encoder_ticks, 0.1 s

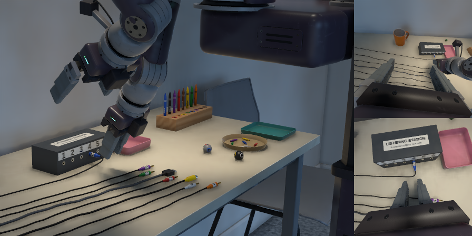R joints -52 74 17 77 74 -24 147, 423 128 55, 50 0 -86, 13 -99 8, 25. L joints 60 36 42 133 -49 -68 149, 305 303 233, 77 -6 -64, -8 -100 0, 94. Torso joints 835. Camera -482 948 447, 63 -73 -25, -75 -66 2
1459,2885,2246,2920,2884,1770,3722,25,2733,2458,2524,3565,1493,1275,3748,94,835

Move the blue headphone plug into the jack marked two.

1462,2898,2235,2912,2902,1771,3707,25,2734,2459,2524,3565,1492,1275,3749,94,835
